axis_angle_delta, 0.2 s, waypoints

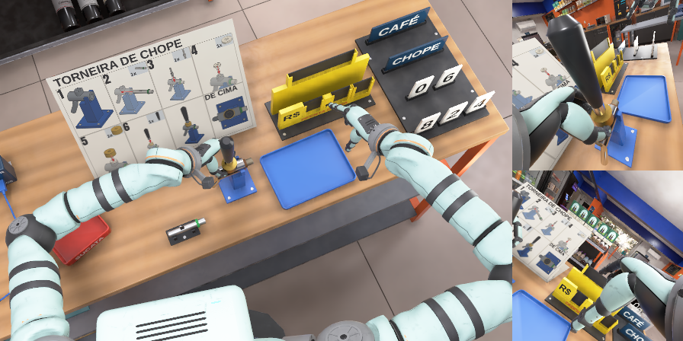R 529 -293 1081, 26 32 -91, 88 32 36, 61, tips 13 -10 103, 13 89 104, 6 37 63. L 488 -46 984, -17 -42 -89, -93 36 1, 25, tips 13 -22 103, 18 -63 105, 3 -57 104. Base. Camera 18 -85 2197, 35 -2 -94, -5 -100 0

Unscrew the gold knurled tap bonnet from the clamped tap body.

right position: 0.0 0.0 0.0; thumb: 0.0 0.0 0.0; index: 0.1 0.0 0.0; middle: 0.0 0.0 0.0
left position: -0.1 -0.1 0.1; rotation: -0.02 -0.02 1.00 28.5; gripper: 1.0; thumb: 0.1 -1.4 -0.4; index: -0.1 1.3 -0.3; middle: 0.0 0.6 -0.1
base: 0.0 0.0 0.0
